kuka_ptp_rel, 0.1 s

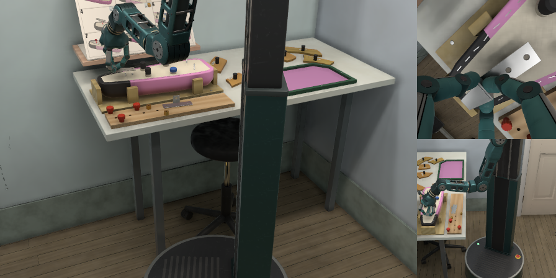R joints 52 11 95 3 -55 171, 371 -371 924, 8 -18 -98, -71 69 -18, 9, tips 0 -18 149, 3 2 148, -14 8 149. Torso joints 795. Base. Camera 8 1238 1549, 2 -87 -49, -100 -2 1

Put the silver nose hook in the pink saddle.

PTP_REL {A1 0.15, A2 0.24, A3 -0.76, A4 0.32, A5 0.12, A6 -0.11}
GRIP(18.3)
